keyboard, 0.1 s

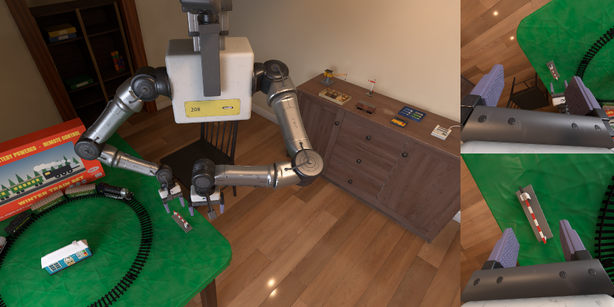R -267 1049 820, 23 90 -38, -88 2 -48, 64. L -85 788 607, 0 100 0, -100 0 -10, 94. Base. Camera 1151, 0 66 75, 100 0 0

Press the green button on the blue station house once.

R> a10 r7 s5 i1 e4 j1
